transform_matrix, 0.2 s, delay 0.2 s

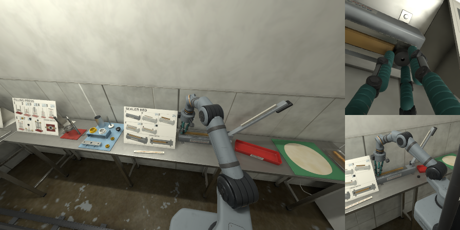R 677 179 94, 5 13 -99, -92 39 1, 28. Camera 25 180 774, 77 10 -63, 13 -99 0
matrix: -0.389 -0.920 0.045 0.677 -0.911 0.392 0.131 0.179 -0.138 0.010 -0.990 0.094; gripper: 0.028

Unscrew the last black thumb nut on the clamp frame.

matrix: 0.492 -0.871 0.013 0.678 -0.870 -0.490 0.057 0.179 -0.043 -0.040 -0.998 0.094; gripper: 0.022
